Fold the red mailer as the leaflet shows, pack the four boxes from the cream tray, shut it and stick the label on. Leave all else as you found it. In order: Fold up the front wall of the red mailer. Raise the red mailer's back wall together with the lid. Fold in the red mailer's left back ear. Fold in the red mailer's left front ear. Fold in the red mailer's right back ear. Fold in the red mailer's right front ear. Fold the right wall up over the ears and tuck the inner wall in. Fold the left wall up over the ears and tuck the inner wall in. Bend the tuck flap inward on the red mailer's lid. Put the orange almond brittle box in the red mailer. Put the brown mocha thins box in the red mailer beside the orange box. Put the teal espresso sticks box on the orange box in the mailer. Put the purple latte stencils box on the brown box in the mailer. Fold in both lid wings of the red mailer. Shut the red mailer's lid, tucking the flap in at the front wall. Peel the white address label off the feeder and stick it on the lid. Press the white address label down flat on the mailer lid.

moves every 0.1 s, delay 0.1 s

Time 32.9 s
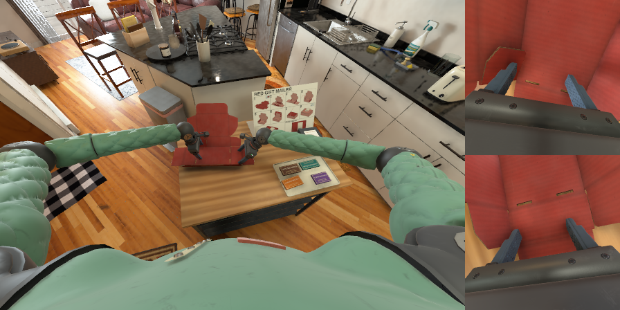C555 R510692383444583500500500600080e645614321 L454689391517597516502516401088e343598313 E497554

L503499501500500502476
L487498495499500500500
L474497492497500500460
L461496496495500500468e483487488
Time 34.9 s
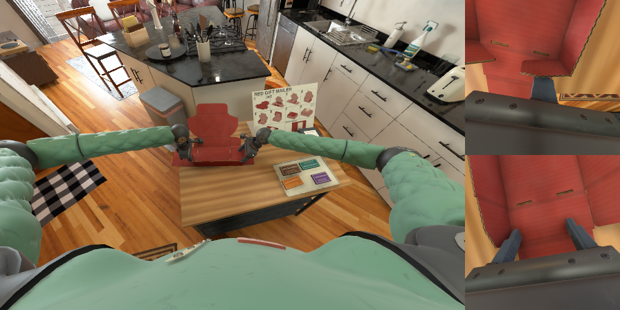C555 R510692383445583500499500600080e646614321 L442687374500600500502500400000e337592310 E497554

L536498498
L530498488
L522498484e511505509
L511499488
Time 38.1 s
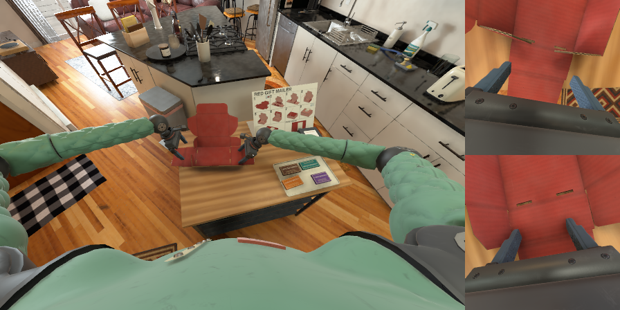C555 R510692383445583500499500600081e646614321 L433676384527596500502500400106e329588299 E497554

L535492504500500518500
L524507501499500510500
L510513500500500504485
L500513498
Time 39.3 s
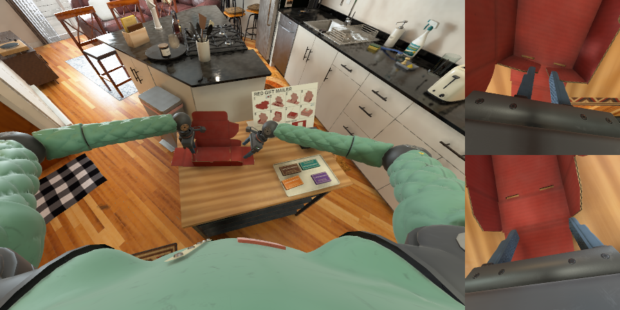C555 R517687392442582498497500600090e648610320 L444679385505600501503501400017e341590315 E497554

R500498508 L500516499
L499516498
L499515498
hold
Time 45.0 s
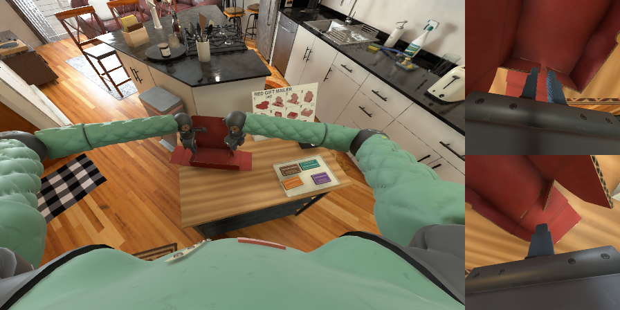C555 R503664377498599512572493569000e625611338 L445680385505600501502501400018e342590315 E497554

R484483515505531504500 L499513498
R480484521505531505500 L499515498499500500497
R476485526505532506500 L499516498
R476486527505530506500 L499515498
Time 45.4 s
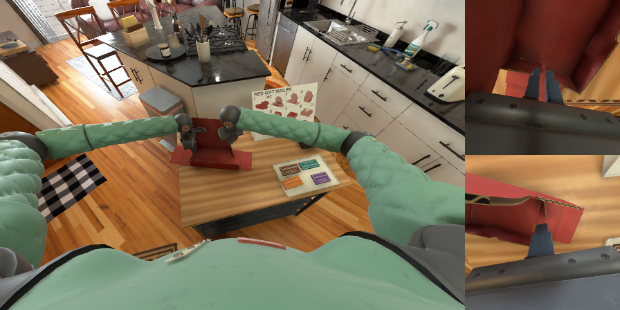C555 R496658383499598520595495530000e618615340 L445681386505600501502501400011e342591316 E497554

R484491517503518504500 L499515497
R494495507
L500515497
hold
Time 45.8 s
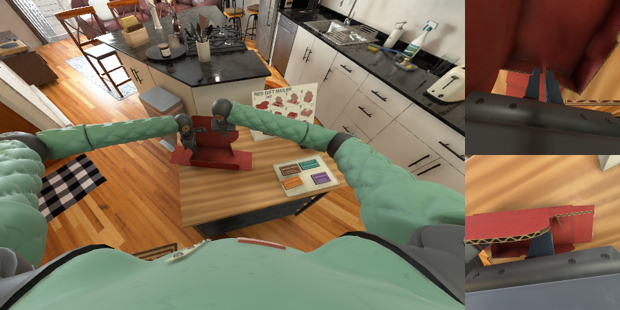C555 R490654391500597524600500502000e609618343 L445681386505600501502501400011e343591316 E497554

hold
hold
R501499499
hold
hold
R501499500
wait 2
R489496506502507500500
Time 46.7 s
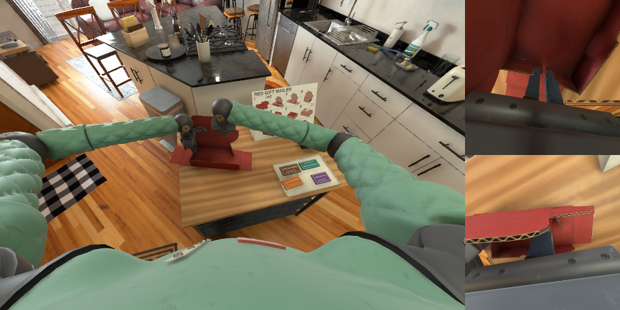C555 R490654391500597524600500502000e609618343 L445681386505600501502501400011e342591316 E497554

R479493513503513500500e471501512
R480495520503511500500e472499512
R491499526502506500500e483497508
R500503530e491496506
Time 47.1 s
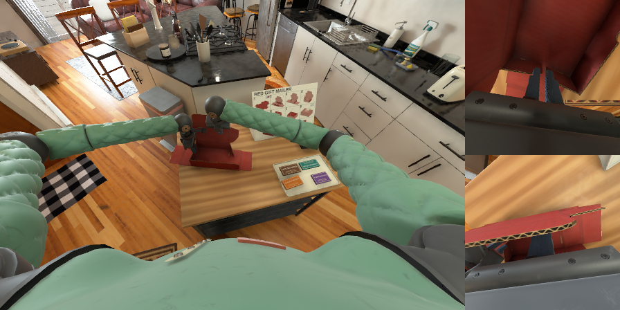C555 R484653396503596527599500490000e601618346 L445681386505600501502501400011e342591316 E497554

R504504530e494496505
R505503521e496497504
R503500504
R505497477499500501500
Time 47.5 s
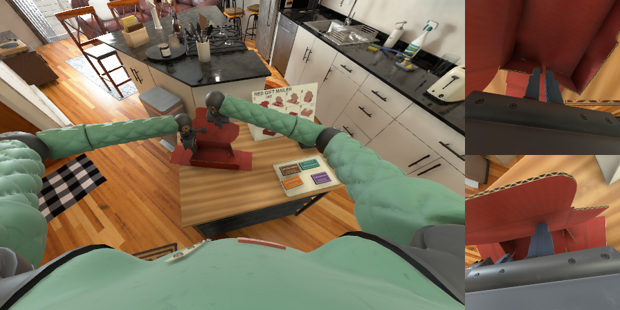C555 R484654407503596527599500488000e599617348 L445681386505600501502501400011e342591316 E497554

R509496455498499500510
R514499450497494499507e521506488
R518504456495488498513e524500489
R523509466494479497500
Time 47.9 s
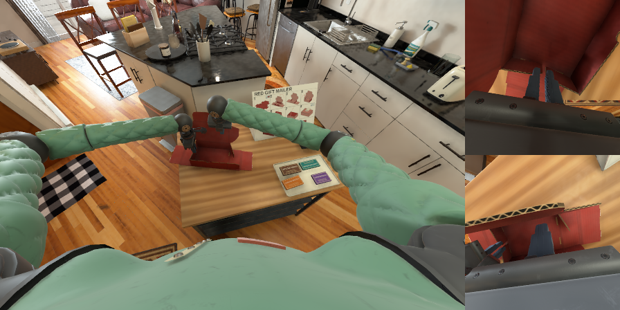C555 R487653393503597525600499491000e605619344 L445681386505600502502501400011e343591316 E497554

R525513474494471496519
R527516478493467495500
R527516479493468495508
R526516479494467495500
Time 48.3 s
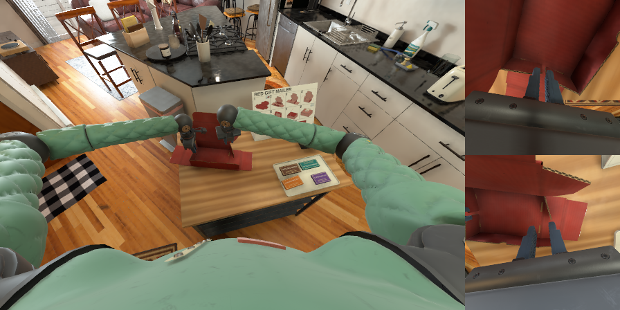C555 R497659382500598518596495528023e617616340 L445681386505600502502501400011e342591316 E497554

R524517481495467495508e524486495
R522518483495467496500
R518520485496467497508
R516520487497466497500
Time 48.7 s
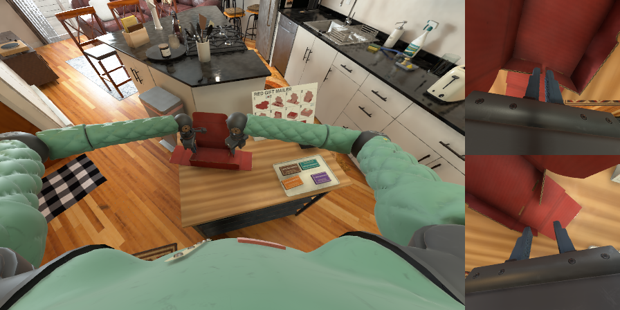C555 R506666374501599510572492569039e628611337 L445681386505600502502501400011e342591316 E497554

R515521487497467497508
R514521487497468498500
R512523487498470498500
R506528487499479499500e502501498
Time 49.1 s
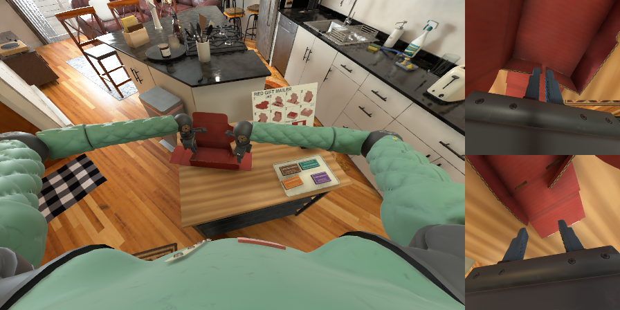C555 R513675369500600506532494594055e634608335 L445681386505600501502501400011e342591316 E497554

R497531488499489499500
R483522495
R474507505
R480500518
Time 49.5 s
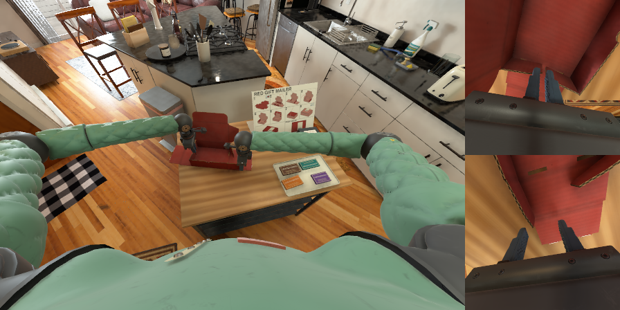C555 R511686365501600505512495599055e632610335 L445681386505600501502501400011e342591316 E497554

R492499527
R495499529
R494499526
R495499516
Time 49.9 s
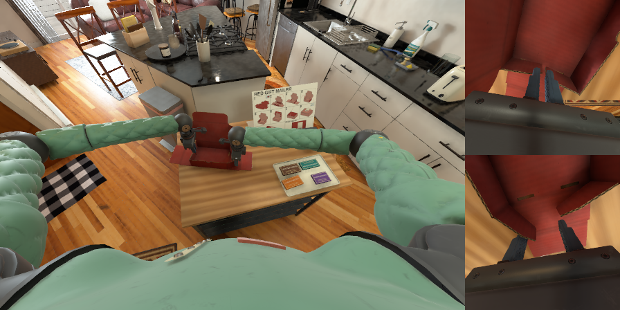C555 R506686374501600505512495599055e625611339 L445681386505600501502501400011e342591316 E497554

hold
hold
hold
R487499503501499500500
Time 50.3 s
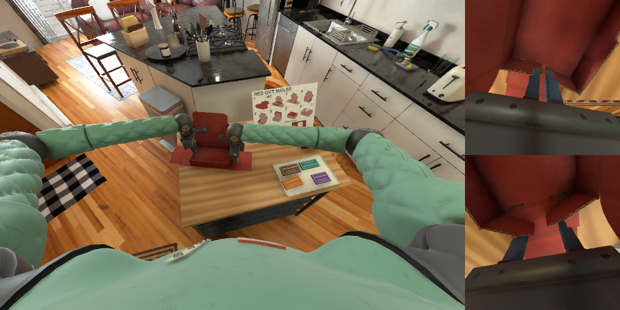C555 R504686378501600505512495599055e623611340 L445681386505600501502501400011e342591316 E497554

R472500507501498500510
R465500507e467504515
R466500505500499501528e468503514
R467500503500498501500
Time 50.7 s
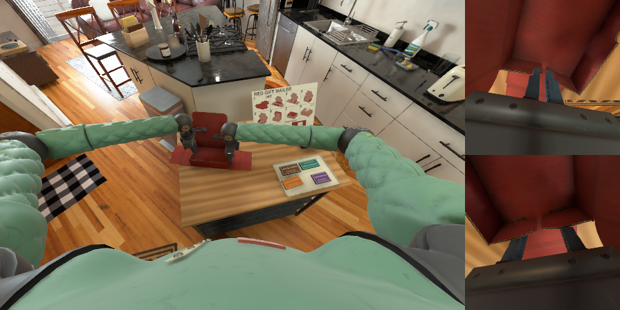C555 R497686380501600506512494599065e616612344 L444681386505600502502502400012e342591316 E497554

R472499501500498501526
R477499500
R481498500
hold
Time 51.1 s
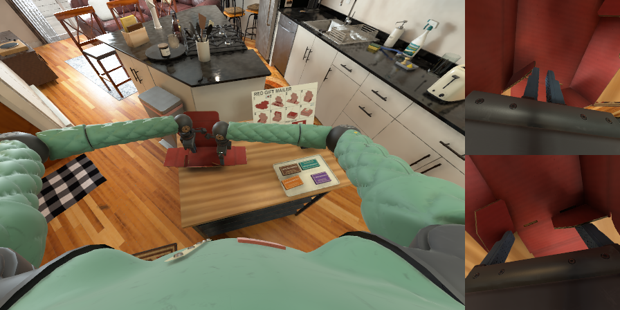C555 R486687381500600506511494599108e606613347 L444682386505600502502502400013e342591315 E497554

R499498498500499500474
R507499496
R513499496500500500460
R521499497500500500479
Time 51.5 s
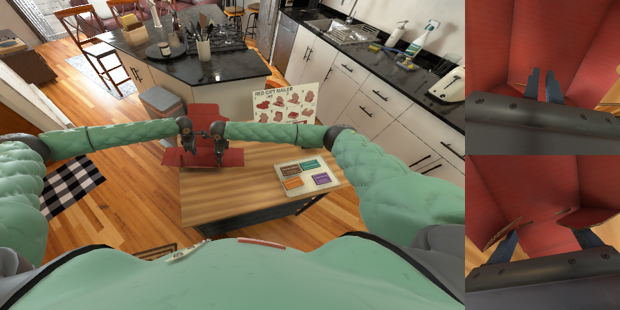C555 R485686380500600505510495599082e606613346 L445685384505600500502500400013e344592314 E497554

R527498497500500500479
R538498496
R546497495500501500485
R545496494500507500500e536492484
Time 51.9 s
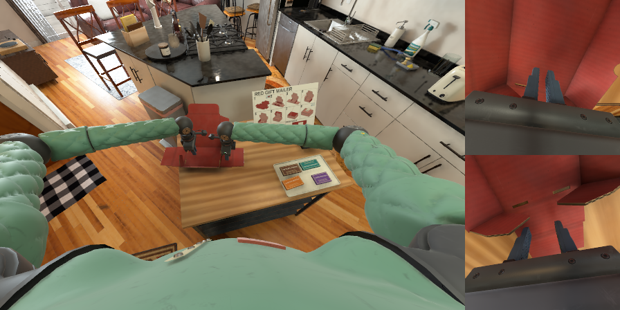C555 R496686379500600505510495599043e616611343 L445685384505600500502500400013e343592315 E497554

R539496495500514501494e529495485
R531498496500523501500
R524499496499530501495
R520499496499535501500
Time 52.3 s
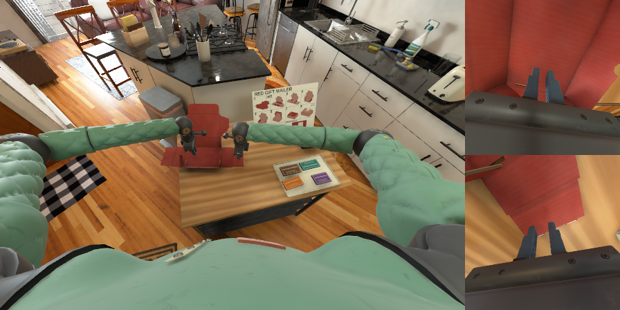C555 R511685378500600505528495596021e629609336 L445685384505600500502500400013e343592315 E497554

R519499497499535501495
R520500496499534501500
R521499497499535501496e510507487
R520499496499535501500
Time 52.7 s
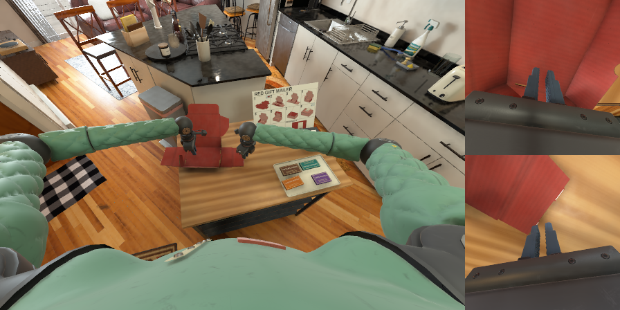C555 R520685377501600503571497571011e636614328 L445685384505600500502500400013e343592315 E497554

R520499497499534501495
R520500496499534501500
R518502497499533500500
R516511499499531498500
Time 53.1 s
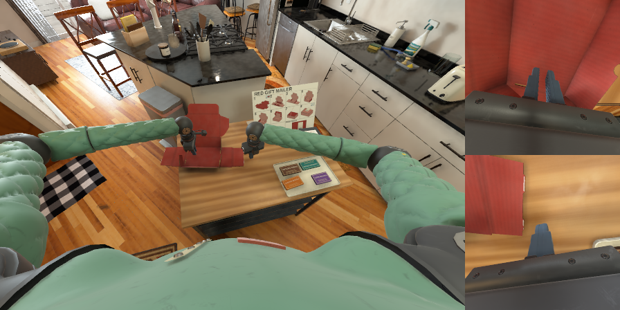C555 R528685376501600501596499528000e641617321 L445685384505600500502500400013e343592315 E497554

R514518500500528497500e497512493
R509514500500517498500
R504505500500506499500
hold
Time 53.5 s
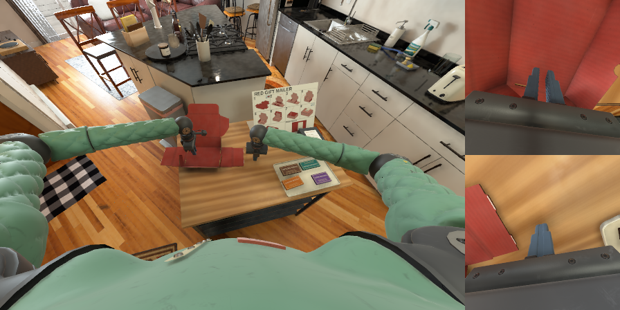C555 R533690376504600500600496491000e642620317 L445685384505600500502500400013e343592315 E497554

hold
hold
hold
L497485499500502500525
L494472499500504500540
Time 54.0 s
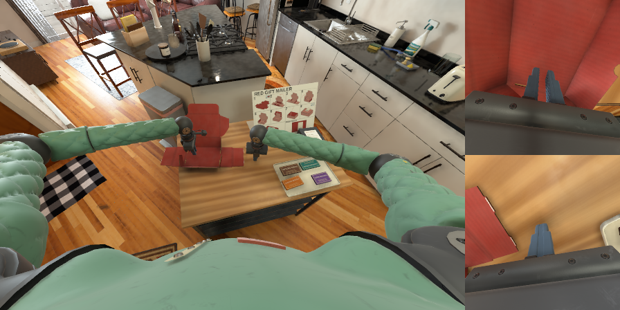C555 R533691376504600500599496490000e642620317 L445685384505600500502500400013e343592315 E497554

L490468499500503500540
L487477498500502500540e493488497
L484482499500501500533e492488496
R500499499 L480487500500500500526
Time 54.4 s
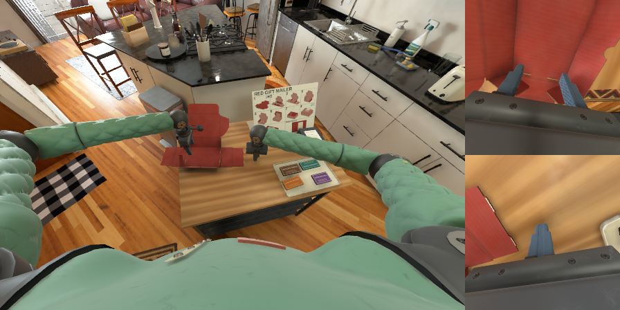C555 R533691376504600500599496490000e642620317 L441674384505600500498500400076e338587313 E497554

L472495500
L468500500
L477508499
L491513499500500500485
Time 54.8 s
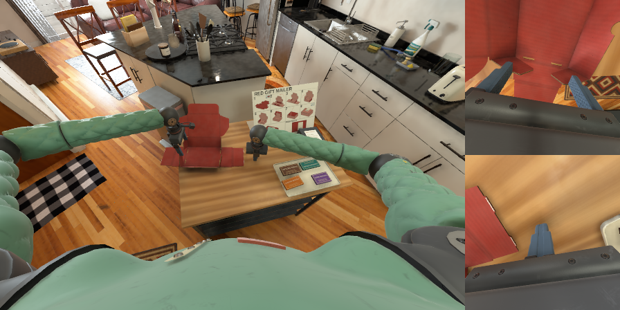C555 R533691376504600500599496490000e642620317 L430672384505600500498500400102e333583307 E497554

L501513499
L502511498500500500464
L503513497
R499499500 L502512498500500500469
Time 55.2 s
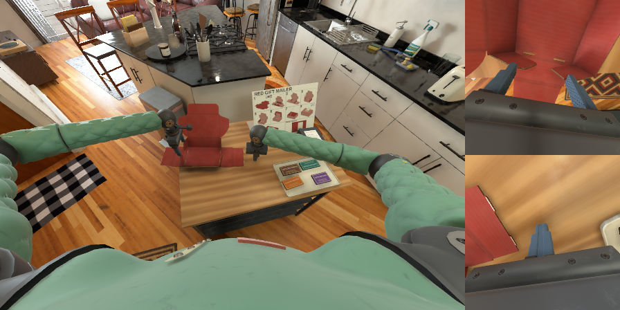C555 R533691376504600500599496490000e642621318 L428675385506600500498500400078e332584306 E497554

R492498503500499500500 L503511499
R485498507501497500500 L503510499500500501484
R481498510501497500500 L503513499
R481498510500497500500 L502512499500500500486
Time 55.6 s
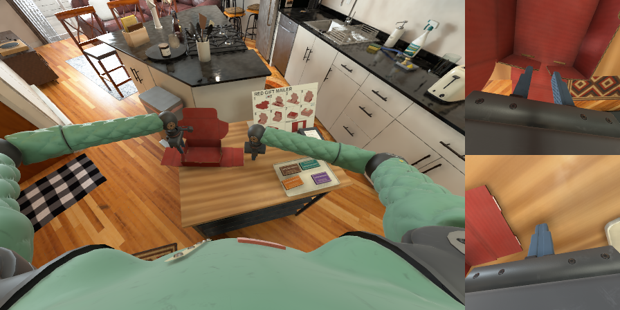C555 R530690378504600500600496492000e639621320 L429679385505600500498500400027e333586307 E497554

R481498509500497500500 L502516499
R482499508500497500500 L502518497e508507507
R489499504500498500500 L503517496
hold
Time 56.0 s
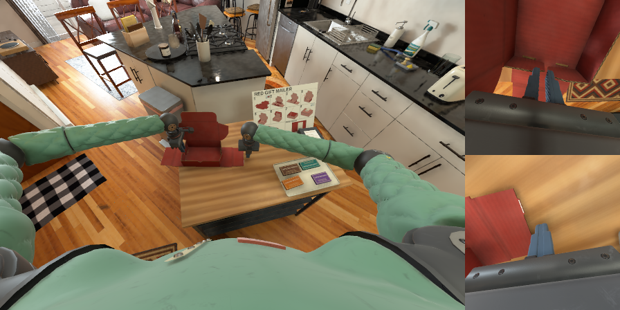C555 R522691382504600500600496496000e632623325 L429680386506600502498502400012e334587307 E497554

hold
hold
hold
hold
R500504501500499501500
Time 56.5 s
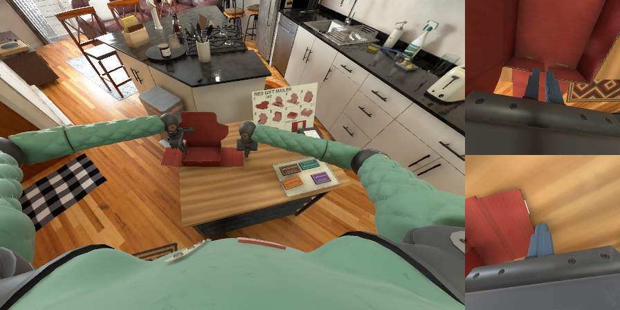C555 R521691383504600500600496497000e631624326 L429681387506600502498502400012e334586308 E497554

R499508501
R499508501
R499505500
R497502500
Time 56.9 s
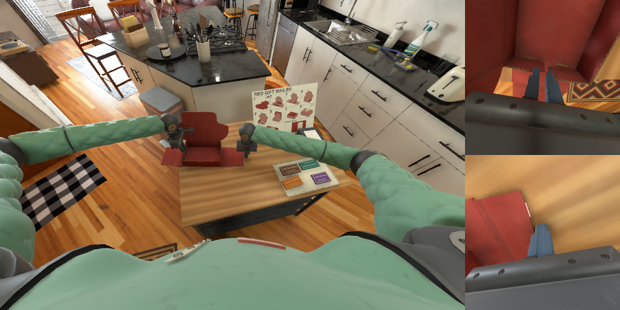C555 R520694384503600500600497498000e630625326 L429681387506600502498502400012e334586308 E497554

R494500499
R492501499
R492500500
R494496500500500502500
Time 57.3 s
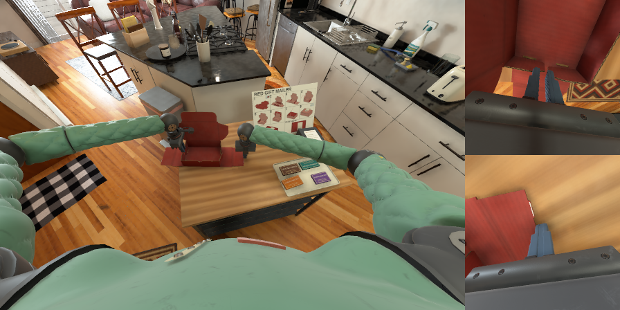C555 R519694384504600500600496498000e628625327 L429681387505600502498502400012e334586308 E497554

R494491500500500505500
R494486500501500508500e507496498
R493482500501500510500
R492480499501500510500
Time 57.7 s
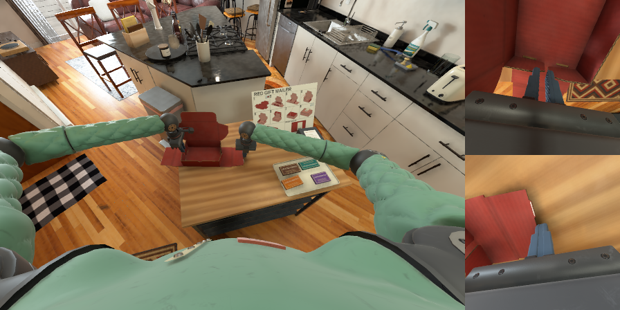C555 R518690384498600500600502498000e630625326 L428681387505600502498502400012e334586308 E497554

R491478500500500510500
R489477500500500509500
R488475500500500508500
R486475500501500506500
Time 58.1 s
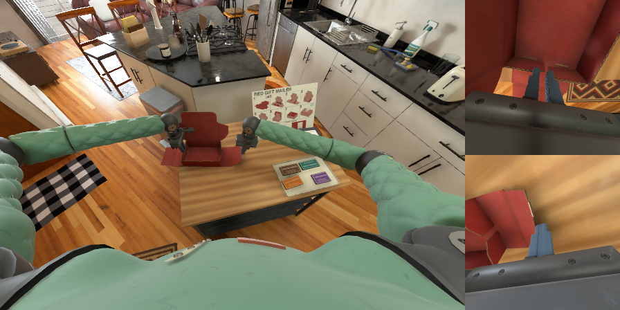C555 R514682384485599500599515498000e633623324 L429681387506600502498502400012e334586308 E497554

R487478500501500504500
R500494499501500500500 L500517495
R516515499500500497500
R523529499500500493500
